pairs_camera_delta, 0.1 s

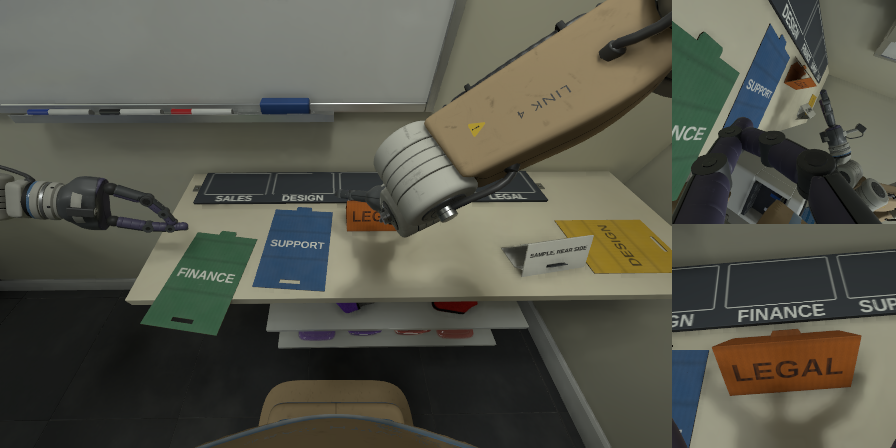R 99 -55 535, 1 -13 99, 99 11 0, 126, tips 0 -93 133, 0 93 135. L -305 -27 467, 88 6 48, 27 -89 -38, 0, tips 0 -25 137, 0 -33 157. Base. Head 0 50. Camera 1237, 0 -64 -77

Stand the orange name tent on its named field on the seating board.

R: position x=+3 y=+2 z=+0 rotation rx=+4.4 ry=+0.1 rz=-6.3 thumb thumb_x=+0 thumb_y=+0 thumb_z=+0 index index_x=+0 index_y=+0 index_z=-1 | L: position x=+0 y=+0 z=+0 thumb thumb_x=+0 thumb_y=-8 thumb_z=-7 index index_x=+0 index_y=+11 index_z=+0
